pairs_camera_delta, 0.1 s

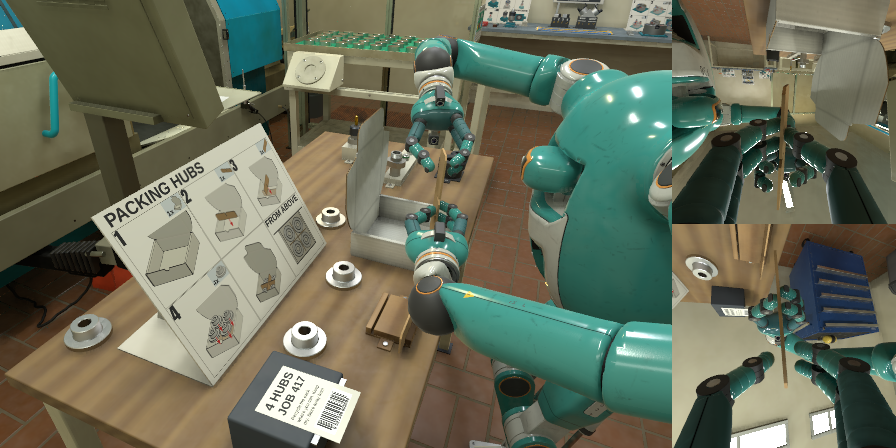R 172 -99 720, -5 86 -51, 100 2 -7, 21, tips 0 -19 146, 12 19 147, -12 19 147. L 168 -19 740, 18 -51 84, -98 -11 15, 0, tips 0 7 145, 12 -8 146, -12 -8 146. Base. Camera 1422, 1 -85 -52

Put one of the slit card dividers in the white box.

R: position x=+0 y=+0 z=+0 grip=-9 thumb thumb_x=+0 thumb_y=+6 thumb_z=+0 index index_x=+0 index_y=-5 index_z=+0 middle middle_x=+0 middle_y=-5 middle_z=+0 | L: position x=+0 y=+0 z=+0 thumb thumb_x=+0 thumb_y=-13 thumb_z=-6 index index_x=+0 index_y=+10 index_z=-4 middle middle_x=+0 middle_y=+10 middle_z=-4 | base forward=+0 left=+0 turn_left=+0.0
